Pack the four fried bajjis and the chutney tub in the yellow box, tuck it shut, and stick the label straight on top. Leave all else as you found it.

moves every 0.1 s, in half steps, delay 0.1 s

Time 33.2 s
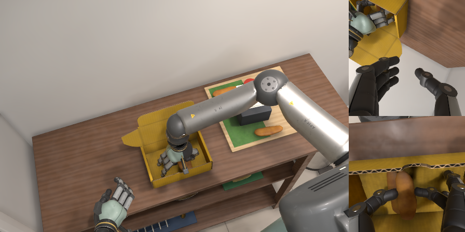C559 R490799379500600500406500467027t500475629i523577646m500520631r477578645e557693387 L441752337496550586415544471031t500525645i523477646m500477646r477477646e447708199

Rt500503499m500496499
R502496498t500499500m500499500
R502494500m500501500
R502494500t500499500
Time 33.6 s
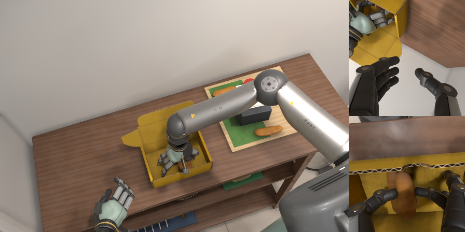C559 R490799379500600500406500467028t500475629i523577646m500521631r477578645e557693387 L441752337496550586415544471031t500525645i523477646m500477646r477477646e447708199

R504494500t500499500
R504492500t500498500m500502500
R502478500t500494499i500503499m500506499r500503499
R502460498t500490500i500514493m500510499r500514492
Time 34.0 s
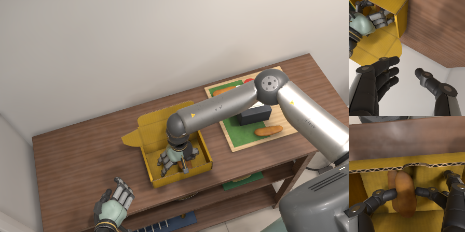C559 R490798379500600500406500467031t500473629i523577646m500522631r477578645e557693387 L441752337496550586415544471031t500525645i523477646m500477646r477477646e447708199

R504430498t500492502i500519489m500510501r500517490
R510408501500498500500t500496502i500516489m500506501r500517489
R541408512502492500500i500510492m500503501r500512491
R576424523500486500500i500507494r500508494e571442532
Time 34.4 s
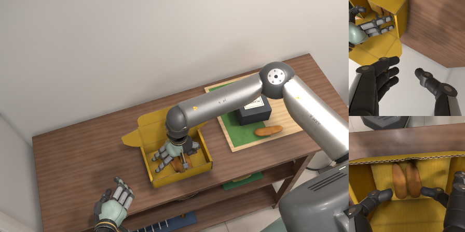C559 R490785379500600500406500466049t500465630i523594636m500532631r477594636e560685388 L441752337496550586415544471031t500525645i523477646m500477646r477477646e447708199

R606456537500480500500i500508493e594456542
R622484543500476498500r500504497e604474545
R629498547500474498500e610484540
R627500545500470500500i500503498e615488532
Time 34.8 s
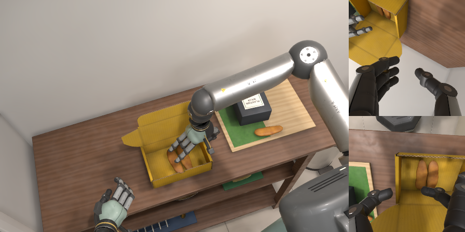C559 R511774386500600501412500453050t500465630i523599633m500533632r477601630e580675397 L441752337496550586415544471031t500525645i523477646m500477646r477477646e447708199

R627500545498464500500e621492525
R629500545496456500500i500503497e624494515
R629502547496446500500r500502498e625500507
R627504549494440503500e622504497
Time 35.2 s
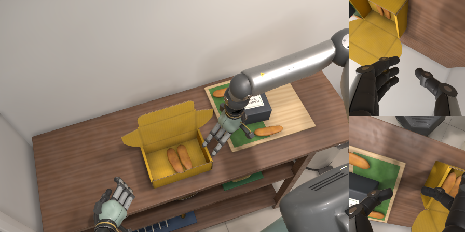C559 R538774396499600499427498431049t500465630i523601631m500533632r477601631e607672402 L441752337496550586415544471031t500525645i523477646m500477646r477477646e447708199

R625504549494436503500
R623506547494432503500
R610506542494438501500
R596504536494446501500
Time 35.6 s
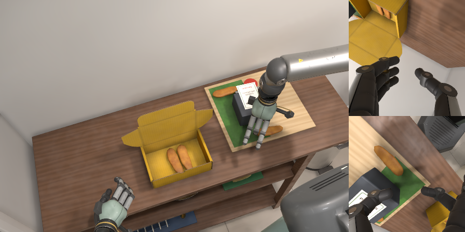C559 R565775406498600493467493406049t500466630i523602629m500533632r477601631e634675400 L441752337496550586415544471031t500525645i523477646m500477646r477477646e447708199

R569502526496460500500
R546500516498472500500e526518494
R523500508
R510500503
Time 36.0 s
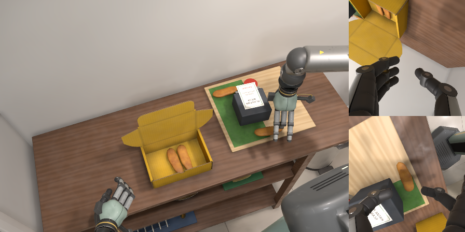C559 R581776412499599489498489401049t500466630i523602629m500533632r477601631e647678397 L441752337496550586415544470031t500525645i523477646m500477646r477477646e447708199

R502498500
hold
hold
hold
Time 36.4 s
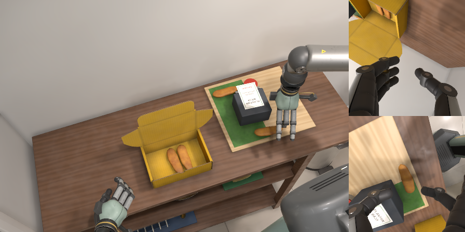C559 R582776413500599489499489401049t500466630i523602629m500533632r477601631e647679396 L441752337496550586415544471031t500525645i523477646m500477646r477477646e447708199

R500500498500498500500
hold
R500498498500500500500
R502498498
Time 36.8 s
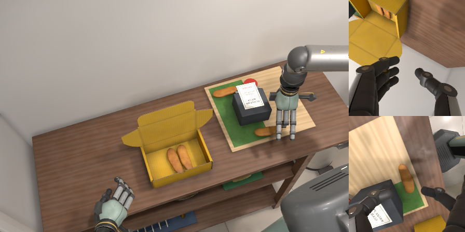C559 R582776412500599489500489401049t500466630i523602629m500533632r477601631e647679397 L441752337496550586415544471031t500525645i523477646m500477646r477477646e447708199

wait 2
R502522498
R504550498500498500500
R504576498e491542515
R504586500500496500500e487552517
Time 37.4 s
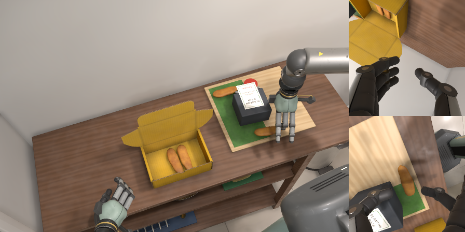C559 R582782412500599489501489401049t500466630i523603629m500533632r477601631e646681398 L441752337496550586415544470031t500525645i523477646m500477646r477477646e447708199

R506576499e491546513
R504556498e495540509
R502538498e497532506
R502526498e494518505
